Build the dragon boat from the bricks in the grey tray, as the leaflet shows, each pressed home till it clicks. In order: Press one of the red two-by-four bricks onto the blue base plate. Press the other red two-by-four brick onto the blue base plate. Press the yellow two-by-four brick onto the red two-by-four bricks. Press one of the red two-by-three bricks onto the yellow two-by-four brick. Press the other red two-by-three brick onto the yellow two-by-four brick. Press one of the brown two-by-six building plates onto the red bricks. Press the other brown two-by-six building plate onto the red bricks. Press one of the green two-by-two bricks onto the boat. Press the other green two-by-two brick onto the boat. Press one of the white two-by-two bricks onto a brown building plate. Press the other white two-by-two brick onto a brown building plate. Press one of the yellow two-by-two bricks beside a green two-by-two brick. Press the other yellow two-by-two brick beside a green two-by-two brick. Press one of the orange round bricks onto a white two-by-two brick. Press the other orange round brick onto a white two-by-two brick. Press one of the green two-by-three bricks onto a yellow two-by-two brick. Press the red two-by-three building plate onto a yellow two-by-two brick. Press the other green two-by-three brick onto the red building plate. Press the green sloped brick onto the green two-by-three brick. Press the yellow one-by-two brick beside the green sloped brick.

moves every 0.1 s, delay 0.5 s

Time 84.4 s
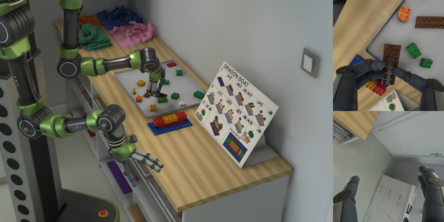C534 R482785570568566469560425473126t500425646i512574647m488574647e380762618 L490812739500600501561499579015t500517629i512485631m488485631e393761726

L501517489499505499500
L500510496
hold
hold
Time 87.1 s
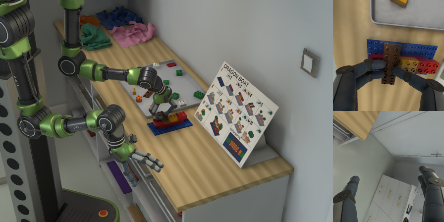C534 R482785570568566469560425473126t500425646i512574647m488574647e380762618 L496824714500600500591500541015t500517629i512485631m488485631e396761729

hold
hold
L497506501499500501500t500495499i500504499m500504499
L499501500499500500500t500498500i500501500m500501500
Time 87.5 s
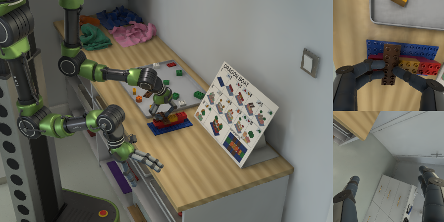C534 R482785570568566469560425473126t500425646i512574647m488574647e380762618 L496825714501600500591499541015t500517629i512485631m488485630e397761729

L499498500t500501500i500499500m500499500
L499496500t500502500i500498500m500498500
L499493500t500504500i500496500m500496500
L499489501t500504500i500495500m500495500
L499483502500499500500t500503501
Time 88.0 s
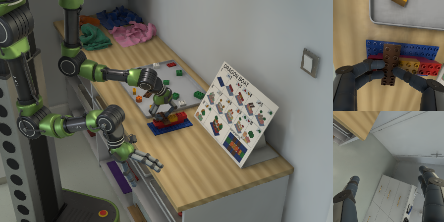C534 R481785570568566469560425473126t500425646i512574647m488574647e380762618 L496825714500600500591500541015t500517628i512485630m488485630e397761729

L498478504500498500500
L497476511500494499500t500501501
L495478520500488499500
L492484533500477499500
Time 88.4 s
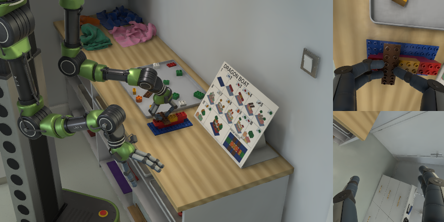C534 R482785570568566469561425473126t500425646i512574647m488574647e381762618 L496825714500600499591500541019t500519628i512483631m488483630e396761729

L490490543500468500500
L489496550500459500500
L488499553500454500500
L488501553500451500500
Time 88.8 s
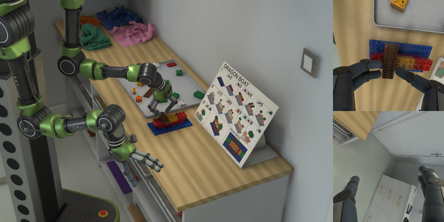C534 R482785570568566469560425473126t500425646i512574647m488574647e380762618 L496819715501600499590500543025t500522629i512479631m488479630e396761729

L488501552500449500500
L489501551501449500500
L489501550501449500500
L489501550501449500500
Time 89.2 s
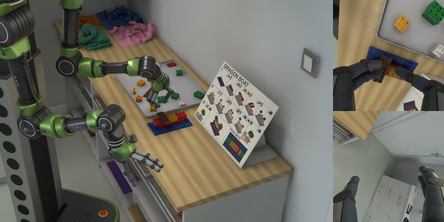C534 R482785570568566469560425473126t500425646i512574647m488574647e380762618 L493815727501600499573500568026t500522629i512479631m488479630e394761728

L489501550500449501500
L489501551500449501500
L488501552500449500500
L487501553501449498500
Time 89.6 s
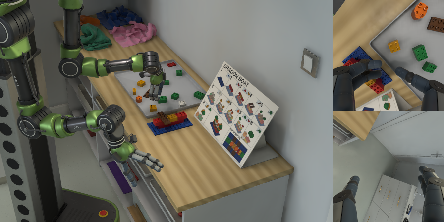C534 R482785570568566469560425473126t500425646i512574647m488574647e380762618 L489815745502600499520501598026t500522629i512479631m488479630e399762725

L487502554502451495500
L487504552503456494500
L488507548503463494500
L491512538502473497500
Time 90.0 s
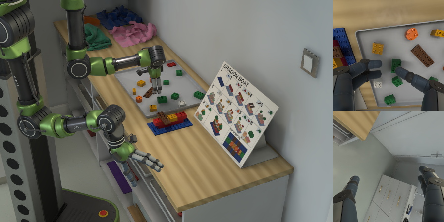C534 R482785570568566469560425473126t500425646i512574647m488574647e380762618 L485816761502600500464501593026t500522629i512479631m488479630e408762725

L494516528499482501500
L496518517496490505500
L498516509494495508500
L499511503
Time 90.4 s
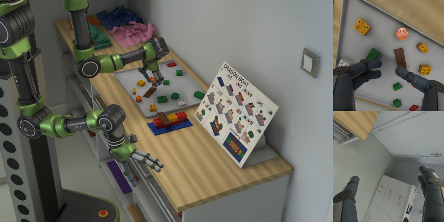C534 R482785570568566469560425473126t500425646i512574647m488574647e380762618 L481817778507600503422503562026t500522629i512479631m488479630e414762728

L500505501497500504500
hold
hold
hold
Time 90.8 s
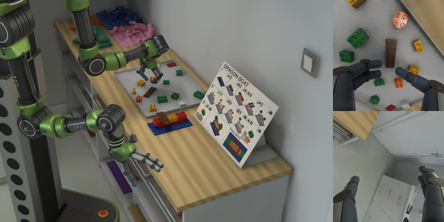C534 R482785570568566469560425473126t500425646i512574647m488574647e380762618 L480821787506600504411504545026t500522629i512479631m488479630e419762731

hold
hold
L498505497
L498511495500499500500
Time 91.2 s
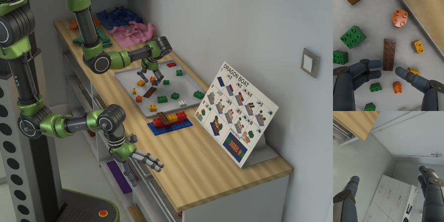C534 R482785570568566469561425473126t500425646i512574647m488574647e380762618 L480824788500600500410500544026t500522629i512479631m488479630e423761734

L497520494500498500500
L498525494
L498525496
L499522498500499500500
L499514499
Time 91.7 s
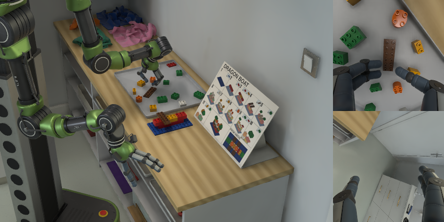C534 R482785570568566469561425473126t500425646i512574647m488574647e380762618 L480825787500600500410500544026t500522629i512479631m488479630e423761734

hold
hold
L499500500
hold
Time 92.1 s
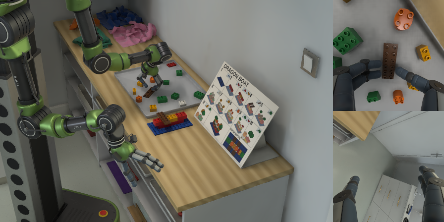C534 R482785570568566469561425473126t500425646i512574647m488574647e380762618 L479832786500600500410500543026t500522629i512479631m488479630e423761734

hold
Lt500495500i500505500m500505500
hold
Lt500495500i500505500
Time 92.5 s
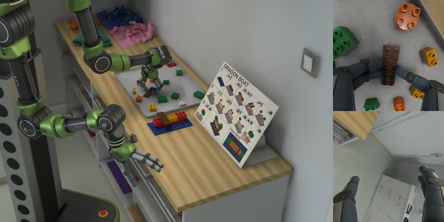C534 R482785570568566469560425473126t500425646i512574647m488574647e380762618 L479835785500600499409500542026t500522629i512479631m488479630e423761734

Lt500495500i500505500m500505500
Lt500495500i500505500m500505500
Lt500499500i500501500m500500501
Lt500497498i500502498m500501499
Lt500495496i500504497m500503497
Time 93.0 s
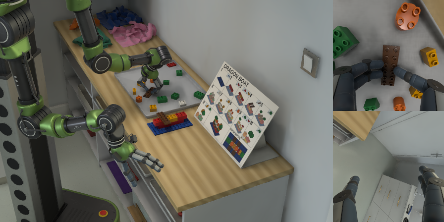C534 R482785570568566469561425473126t500425646i512574647m488574647e380762618 L479835786500600499409500542017t500517629i512484631m488483630e423761734

Lt500494496i500505497m500504497
hold
hold
hold
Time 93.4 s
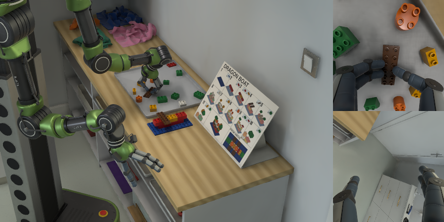C534 R482785570568566469560425473126t500425646i512574647m488574647e380762618 L479835786500600500409500542015t500516630i512484631m488484631e423761734

L499489499
L500477498500501499500
L502468493500507499500
L505465485500515500500
L510468472500527500500
L515473461500537500500
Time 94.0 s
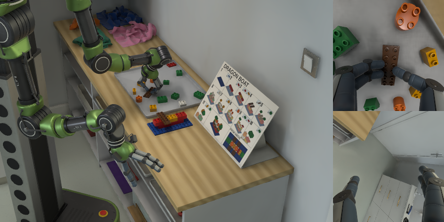C534 R482785570568566469561425473126t500425646i512574647m488574647e380762618 L479835786500600499409500542014t500516629i512484631m488485630e423761734

L518480452500546500500
L520485450500550500500
L519488450500553500500
L519489451500554499500
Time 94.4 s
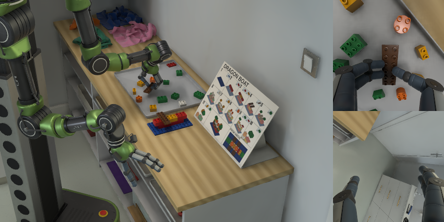C534 R482785570568566469560425473126t500425646i512574647m488574647e380762618 L480826783500600500414501550014t500516629i512484631m488485630e421761732

L518490452500554499500
L518490453500554499500
L519491452500554499500
L519491452499554499500
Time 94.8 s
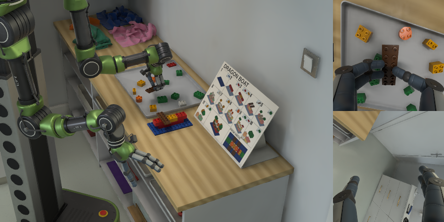C534 R482785570568566469561425473126t500425646i512574647m488574647e380762618 L487819766500600500455500589014t500516629i512484631m488485630e413762726

L520490450499554499500
L520490449499553499500
L521490447499551499500
L521492447499548499500
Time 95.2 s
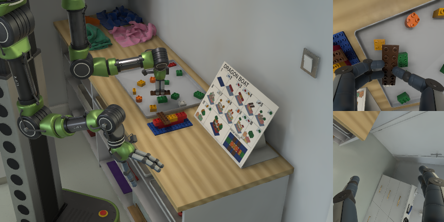C534 R482785570568566469560425473126t500425646i512574647m488574647e380762618 L493816753500600500506500600015t500516629i512484631m488485630e407762725

L519497453499540499500
L516503461499531499500
L511512473499520499500
L506518483
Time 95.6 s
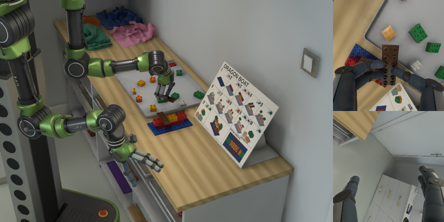C534 R482785570568566469560425473126t500425646i512574647m488574647e380762618 L500813737499600500561500579015t500516629i512484631m488485630e403762726

L502515492
L500509497t500496498i500504498m500502499
hold
L499501500499500500500
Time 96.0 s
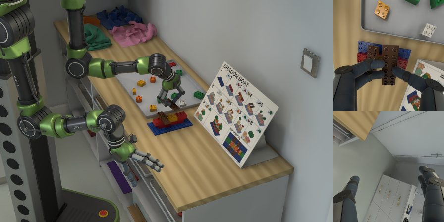C534 R482785570568566469561425473126t500425646i512574647m488574647e380762618 L506813721500600501590500543015t500516629i512484631m488485630e405762726

hold
hold
hold
L499505500500502500500
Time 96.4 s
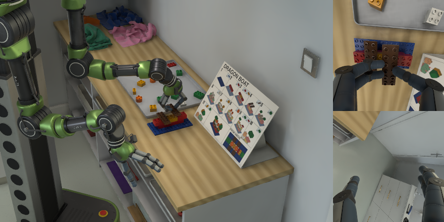C534 R482785570568566469560425473126t500425646i512574647m488574647e380762618 L507817719500600500592500540015t500516629i512484631m488485630e405762726

L499511500500504500500
L499515500
L499514500
L499510500
hold
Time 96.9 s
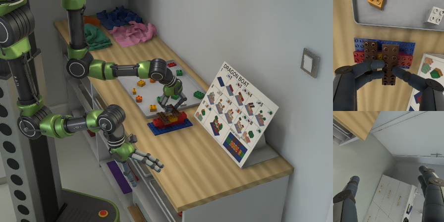C534 R482785570568566469560425473126t500425646i512574647m488574647e380762618 L507817719500600499592500540015t500516629i512484631m488485630e405762726

L499502501
hold
hold
L499500500
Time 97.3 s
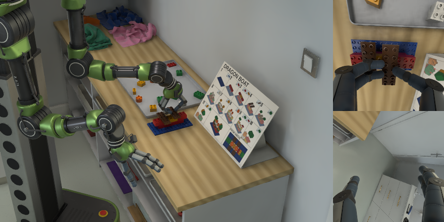C534 R482785570568566469560425473126t500425646i512574647m488574647e380762618 L507822719500600499593500537015t500516629i512484631m488485630e405762726

hold
hold
L499501500
L499503500
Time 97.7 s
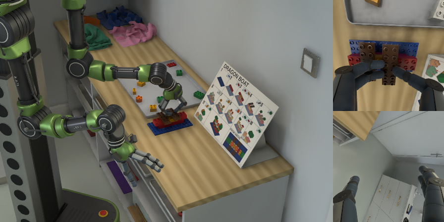C534 R482785570568566469560425473126t500425646i512574647m488574647e380762618 L507823719500600499593500537015t500516629i512484631m488485630e405762726

L500504500
L500504500
L499503501
L498504501
L497508501i500505498m500503499
L497512501500500501500t500495498
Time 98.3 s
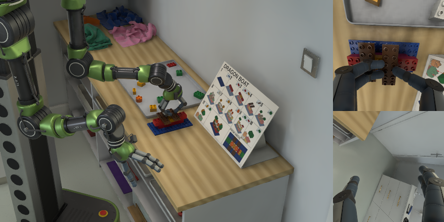C534 R482785570568566469560425473126t500425646i512574647m488574647e380762618 L507824719500600499593500537015t500516629i512484631m488485630e405762726

L496513501500500502500m500504499
L496513501i500505498
L495512501
Lt500495498
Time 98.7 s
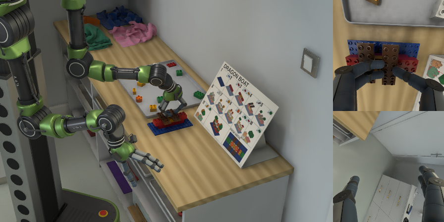C534 R482785570568566469560425473126t500425646i512574647m488574647e380762618 L507824719500600499593500537015t500516629i512484631m488485630e405762726

hold
hold
hold
L498506501500500501500t500497500i500503500m500502500
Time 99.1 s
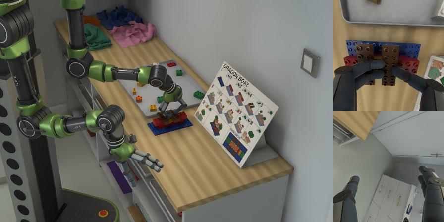C534 R481785570568566469560425473126t500425646i512574647m488574647e380762618 L507825719500600500593500537015t500516628i512484630m488484630e406762726

L499500501500500500500t500500501i500500501m500500501
L499498501t500501500i500498500m500498500
L500496501t500503500i500497500m500497500
L500493501t500504500i500496500m500496500
L499488501t500503500i500496500
L499482501t500502501m500497501
L499477505500499500500t500502501
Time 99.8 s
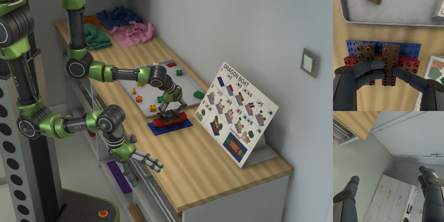C534 R482785570568566469560425473126t500425646i512574647m488574647e380762618 L507825719500600500593500537015t500517628i512484630m488484629e405762726

L501475515500495500500t500502502
L502476528500490500500
L504482547500483500500
L505489563500477500500
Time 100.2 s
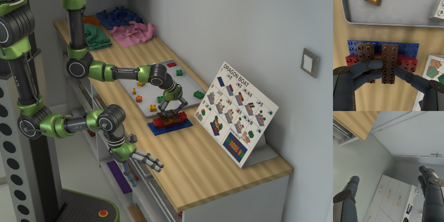C534 R482785570568566469560425473126t500425646i512574647m488574647e380762618 L507823719500600500593500537023t500520628i512480630m488481630e405762726

L507495577500471500500
L508497584500468500500
L508498588501466500500
L508498590501466500500
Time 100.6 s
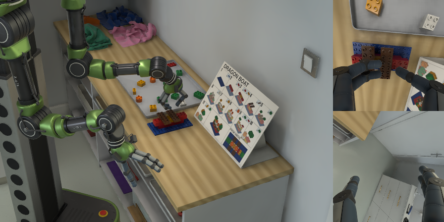C534 R482785570568566469560425473126t500425646i512574647m488574647e380762618 L508815726500600499589500545026t500522630i512479630m488480630e405762726

L508499590501466501500
L508499590501467501500
L508499590501468500500
L508498590501470500500
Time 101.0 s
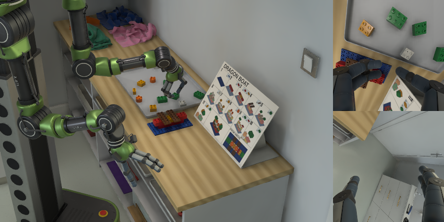C534 R482785570568566469560425473126t500425646i512574647m488574647e380762618 L510814752501600499570501572026t500522630i512479630m488480630e412762726

L508498590501472500500
L508498590501473500500
L507498589501475500500
L507499585501478500500
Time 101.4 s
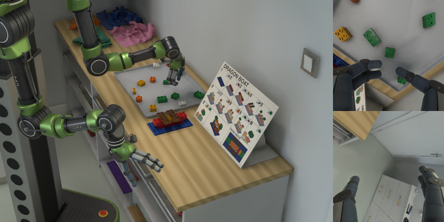C534 R482785570568566469560425473126t500425646i512574647m488574647e380762618 L513814780500600498539501592026t500522630i512479630m488480630e426761732

L506504574501482500500
L505510559501487500500
L503516538501492500500
L501519521
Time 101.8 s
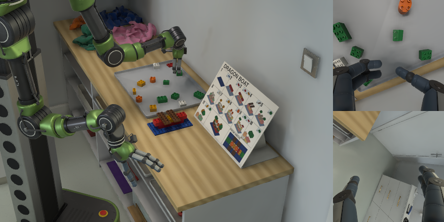C534 R482785570568566469561425473126t500425646i512574647m488574647e380762618 L515814809500600498510502600026t500522630i512479630m488480630e441755746

L500515508
hold
hold
L499500500
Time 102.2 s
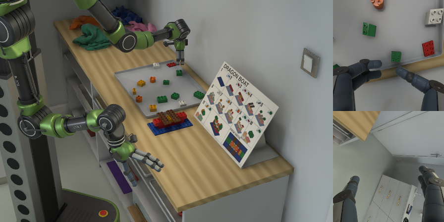C534 R482784570568566469561425473126t500425646i512574647m488574647e380762618 L517817830500600498493502600026t500522630i512479630m488480630e452745760

hold
hold
hold
L499504499
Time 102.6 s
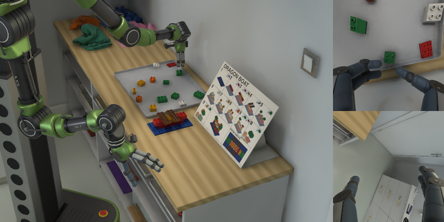C534 R482785570568566469561425473126t500425646i512574647m488574647e380762618 L517821832500600499492501600026t500522630i512479630m488479630e454743762

L498510499
L498519499501499500500
L498525500
L499525500
L499521500500500500500
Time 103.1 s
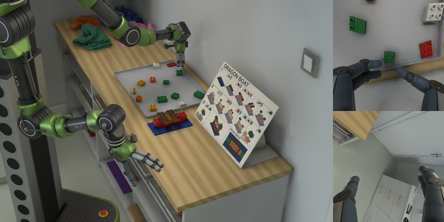C534 R482785570568566469561425473126t500425646i512574647m488574647e380762618 L517821833500600499492501600026t500522630i512479630m488480630e454742762

L499513499
hold
hold
hold
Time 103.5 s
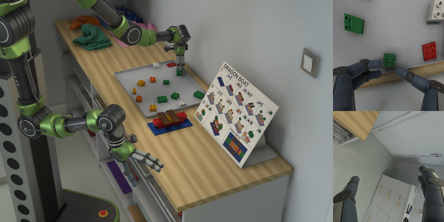C534 R482785570568566469561425473126t500425646i512574647m488574647e380762618 L517826832500600500491500600026t500522630i512479630m488479630e456741763

hold
hold
hold
hold
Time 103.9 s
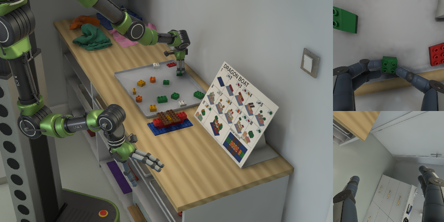C534 R482785570568566469561425473126t500425646i512574647m488574647e380762618 L517832833500600499491501600026t500522630i512479630m488480630e459737766

L498498499
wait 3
L499499499
hold
Lt500496500i500504500m500504500
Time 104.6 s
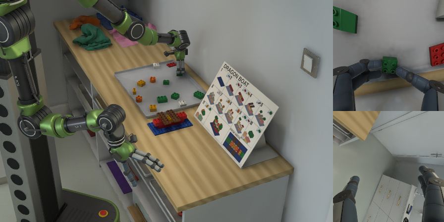C534 R482785570568566469561425473126t500425646i512574647m488574647e380762618 L517832833500600500491500600026t500522630i512479630m488480630e459737766

Lt500495500m500505500
Lt500495500i500504500
Lt500495500i500505500m500505500
Lt500495500m500505500
Lt500495500i500504500m500502500
Lt500498499i500501500m500501499
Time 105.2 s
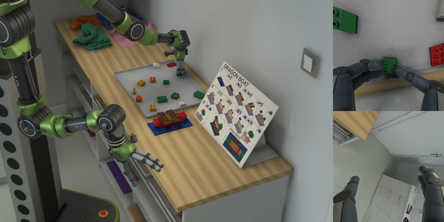C534 R482785570568566469561425473126t500425646i512574647m488574647e380762618 L517832832500600499491501600025t500522630i512480630m488480630e459737766

Lt500496497i500502499m500503498
Lt500494496i500504498m500505498
Lt500495497m500504498
Lt500496497i500503498
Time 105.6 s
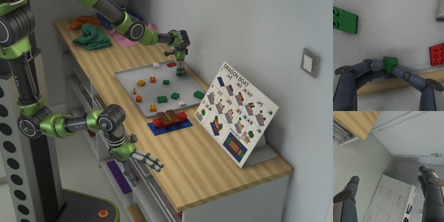C534 R482785570568566469561425473126t500425646i512574647m488574647e380762618 L517832832500600500491500600015t500516630i512485631m488485631e459737766

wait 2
L499488499
L499477497
L498466490500502500500
L498462478500505500500
L498466460500510500500t500495497
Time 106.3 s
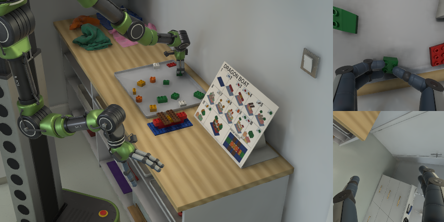C534 R482785570568566469561425473126t500425646i512574647m488574647e380762618 L517832832500600499491501600015t500516630i512485631m488485631e459737766

L498473442500514500500t500494497i500503498
L499481427500519500500i500504498m500504498
L499485417500522500500
L499488412499525500500
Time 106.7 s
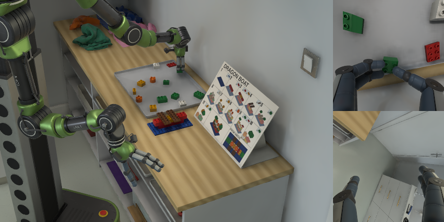C534 R482785570568566469561425473126t500425646i512574647m488574647e380762618 L517824830500600500493500600015t500516630i512485630m488485631e454744761

L498489410499527500500
L498489410499529500500
L498489410499530500500
L498489410499531500500
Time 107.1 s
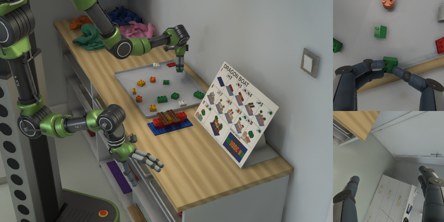C534 R482785570568566469561425473126t500425646i512574647m488574647e380762618 L518816810500600500511500599015t500516629i512485630m488485631e443754746

L499489410499532500500
L499489410500532500500
L499489410499532500500
L499490413499531500500
